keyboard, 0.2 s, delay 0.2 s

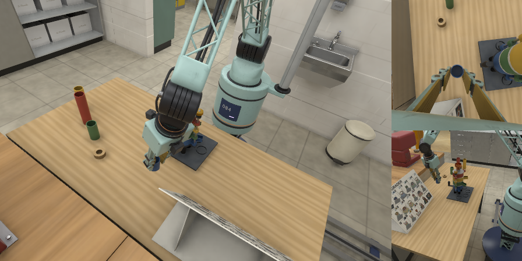R -70 645 485, -21 96 19, 74 2 68, 41. Base. Camera 774, 8 70 71, 99 -11 0

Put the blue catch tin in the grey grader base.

> d48 f7 w23 q5 x8
